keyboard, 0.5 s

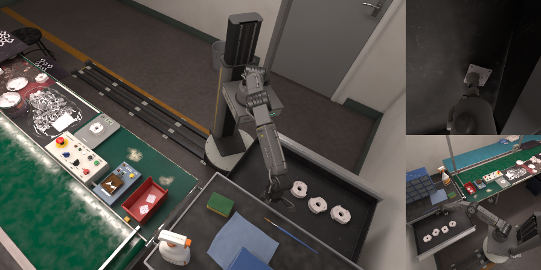R 315 1086 394, -14 97 -19, -42 -23 -88, 0. Base. Camera 1192, 3 80 59, 100 -4 0

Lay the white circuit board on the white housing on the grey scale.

> d8 r89 w59 k11 q1 l3
